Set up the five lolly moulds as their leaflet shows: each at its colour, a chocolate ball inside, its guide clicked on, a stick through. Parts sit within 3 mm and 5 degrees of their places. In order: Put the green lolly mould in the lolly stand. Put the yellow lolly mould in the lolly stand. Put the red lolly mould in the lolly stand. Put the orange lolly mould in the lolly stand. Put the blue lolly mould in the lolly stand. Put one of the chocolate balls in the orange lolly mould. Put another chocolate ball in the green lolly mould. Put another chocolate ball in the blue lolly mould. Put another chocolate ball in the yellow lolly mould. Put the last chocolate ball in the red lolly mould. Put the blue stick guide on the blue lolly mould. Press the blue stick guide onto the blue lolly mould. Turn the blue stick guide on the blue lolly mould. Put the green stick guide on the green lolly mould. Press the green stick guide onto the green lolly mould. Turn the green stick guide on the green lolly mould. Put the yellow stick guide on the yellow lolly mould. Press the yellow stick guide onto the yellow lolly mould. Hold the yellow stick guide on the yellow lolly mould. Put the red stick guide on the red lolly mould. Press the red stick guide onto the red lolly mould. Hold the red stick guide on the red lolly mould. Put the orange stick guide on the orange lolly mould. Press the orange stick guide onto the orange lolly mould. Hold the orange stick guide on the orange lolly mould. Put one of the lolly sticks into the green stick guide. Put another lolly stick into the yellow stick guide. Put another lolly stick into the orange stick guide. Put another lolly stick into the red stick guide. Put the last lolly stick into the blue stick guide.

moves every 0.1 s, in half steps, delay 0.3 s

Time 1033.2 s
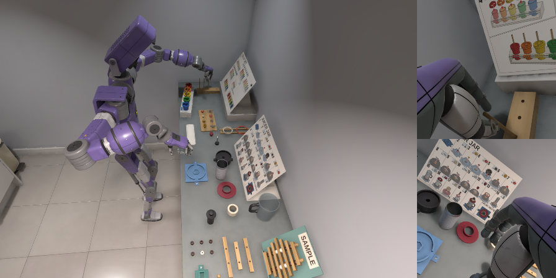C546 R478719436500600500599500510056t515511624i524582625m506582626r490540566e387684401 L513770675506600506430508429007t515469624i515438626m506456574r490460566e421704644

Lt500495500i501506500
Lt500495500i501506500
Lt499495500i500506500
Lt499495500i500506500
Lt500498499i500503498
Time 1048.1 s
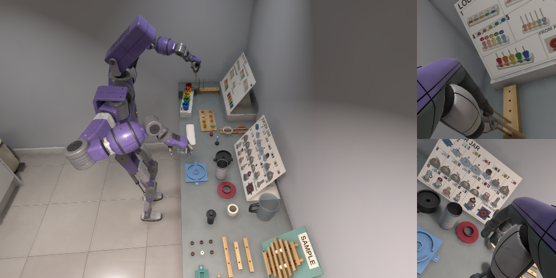C546 R478719436500600501599500510056t515511624i524582625m506582626r490540566e387684401 L487740655504600507411507454000t515464624i516446626m507456572r490460564e391690652

L470512484498518502500e469494492
L485512492498510502500e486498496
Le494502499
L500498500
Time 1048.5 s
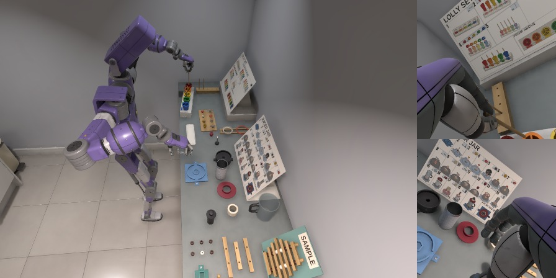C546 R478719436500600501599500510056t515511624i524582625m506582626r490540566e387684401 L475738650504600507405505471000t515464624i516446626m507456572r490460564e376685650

hold
L500502500
L498506500504500500500
L498514498508500499500
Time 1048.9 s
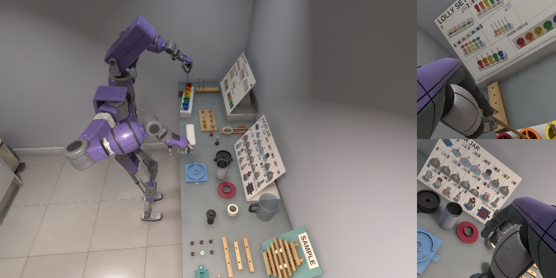C546 R478719436500600500599500510056t515511624i524582625m506582626r490540566e387684401 L474739649503600506404504474000t515464624i516446626m507456572r490460564e374685650

L498520498
L500520500
L500514500
hold
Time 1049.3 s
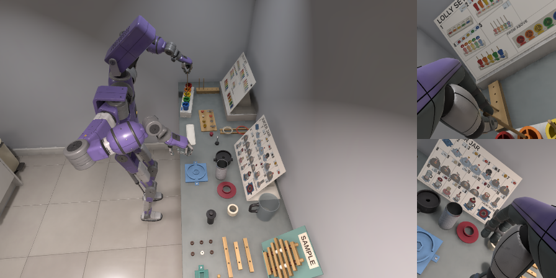C546 R478719436500600500599500510056t515511624i524582625m506582626r490540566e387684401 L473741649503600509404506474000t515464624i516446626m507456572r490460564e374685650

hold
hold
L500494502
L502488502
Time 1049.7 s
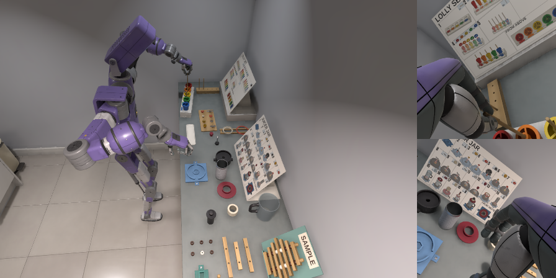C546 R478719436500600500599500510056t515511624i524582625m506582626r490540566e387684401 L473743649503599509404506474000t515464624i516446626m507456572r490460564e374685650

L502496502
L500506500
L500510500
hold
hold
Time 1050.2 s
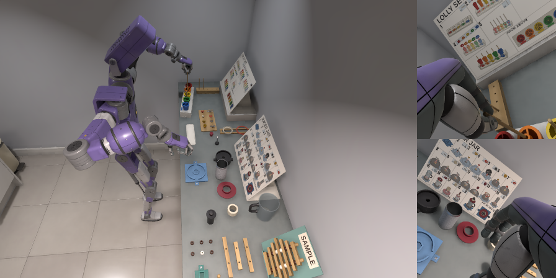C546 R478719436500600500599500510056t515511624i524582625m506582626r490540566e387684401 L474742649504599510404506474000t515464624i516446626m507456572r490460564e374685650

hold
L500502500
L500506500
L500508500
